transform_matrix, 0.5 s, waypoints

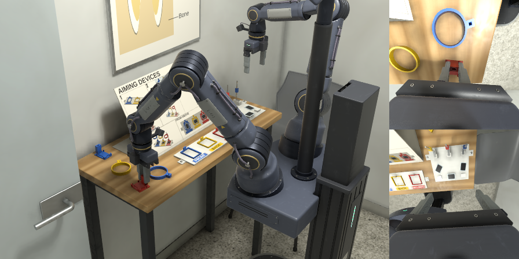R 389 -316 1096, 0 0 -100, -1 -100 0, 106. L 399 347 891, 0 0 -100, -99 11 0, 19. Base. Camera -602 1306 1868, 55 -68 -50, -78 -63 0
right matrix: 1.000 -0.008 0.002 0.389 -0.008 -1.000 -0.002 -0.316 0.003 0.002 -1.000 1.096; gripper: 0.106
left matrix: -0.111 -0.994 -0.002 0.399 -0.994 0.111 0.000 0.347 0.000 0.002 -1.000 0.891; gripper: 0.019
base: 0.000 0.000 0.000

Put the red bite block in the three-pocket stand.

left matrix: 0.046 -0.999 -0.002 0.400 -0.999 -0.046 0.000 0.306 0.000 0.002 -1.000 0.927; gripper: 0.000
